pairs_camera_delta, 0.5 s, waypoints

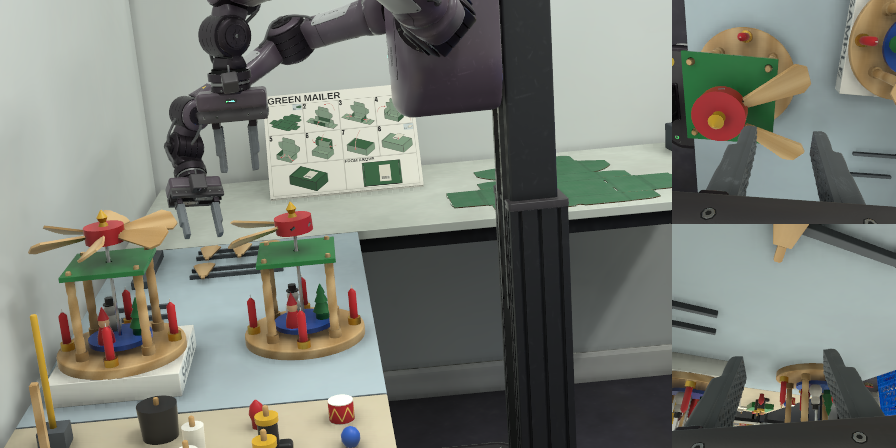R -273 14 2082, 25 86 -45, 91 -6 40, 58. L -159 -99 1661, 9 96 26, -100 9 0, 40. Base. Camera 649, -9 -96 -26

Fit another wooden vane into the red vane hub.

R: position x=-21 y=+21 z=+136 rotation rx=+6.6 ry=+19.5 rz=-1.8 | L: position x=+0 y=+0 z=+1 | base forward=+0 left=+0 turn_left=+0.0
